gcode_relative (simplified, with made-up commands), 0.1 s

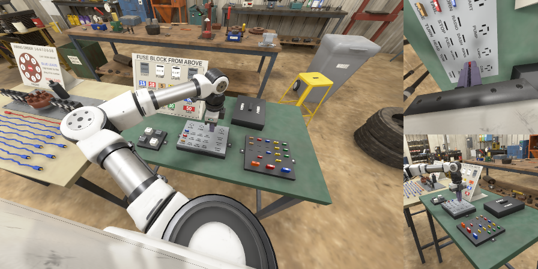R 653 66 94, 0 0 -100, 100 -1 0, 4. Base. Camera 245 18 541, 62 15 -77, 23 -97 0

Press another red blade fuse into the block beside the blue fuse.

G91 G1 X-0.7 Y22.4 Z-1.9 A0.0 B0.0 C0.0 S0.0
